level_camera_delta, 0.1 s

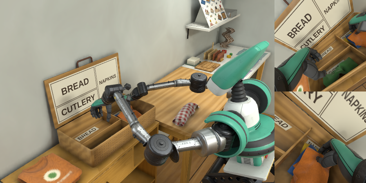R -82 851 1365, -9 99 6, -80 -10 59, 4, tips 16 38 123, 21 57 126, 3 56 126, -13 57 123, -30 60 111. L -168 719 1100, 0 100 0, 71 0 -70, 42, tips 15 -18 125, 21 -75 125, 4 -75 126, -12 -76 122, -28 -78 109. Base. Camera 1712, 0 46 89, 100 0 0

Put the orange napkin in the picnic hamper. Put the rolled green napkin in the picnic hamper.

R500500500500500500537t499480501i500516500m501519500r500518499l502516499 L500500500500500500501t500500500i500499500r500500500l500500500 B500500500
